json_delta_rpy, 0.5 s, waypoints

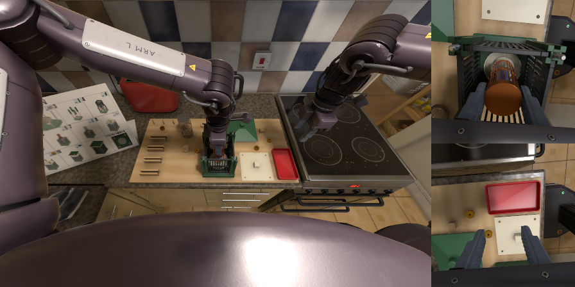R 433 -301 223, -1 0 -100, -100 -1 1, 48. L 408 -12 167, 0 -3 -100, -100 1 0, 44. Base. Head 0 57. Camera 126 -2 629, 54 0 -84, 0 -100 0

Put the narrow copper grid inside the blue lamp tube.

{"right": {"position": {"x": 0.0, "y": 0.4, "z": 0.0}, "rotation": {"roll": -0.2, "pitch": -0.3, "yaw": 0.2}}, "left": {"position": {"x": 0.5, "y": -0.3, "z": -9.0}, "rotation": {"roll": 0.5, "pitch": 0.0, "yaw": 0.0}, "grip": 0.35}, "base": {"forward": -0.6, "left": -0.3, "turn_left": 0.0}, "head": {"pan": 0.1, "tilt": -0.1}}
